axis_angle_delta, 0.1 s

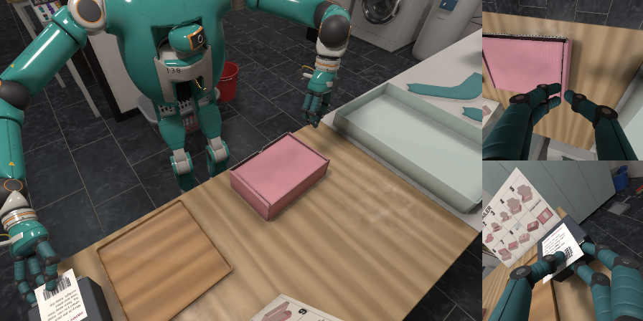R 690 -471 885, 91 20 -37, -6 -81 -58, 9, tips 0 -5 143, 12 37 147, -12 6 146. L 547 261 963, 20 -16 -97, -28 94 -21, 3, tips 0 11 145, 12 -10 147, -12 -10 147. Base. Camera 1019 -164 1480, -61 25 -75, 40 92 -2

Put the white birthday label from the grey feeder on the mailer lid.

right position: -1.1 -0.1 1.0; rotation: 0.56 -0.43 0.71 0.1; gripper: 0.0; thumb: 0.0 0.1 -0.1; index: 0.0 0.0 0.0; middle: 0.0 -1.5 -0.9
left position: -0.1 0.0 0.0; gripper: 0.3; thumb: 0.0 0.0 0.0; index: 0.0 0.0 0.0; middle: 0.0 0.0 0.0
base: 0.0 0.0 0.0
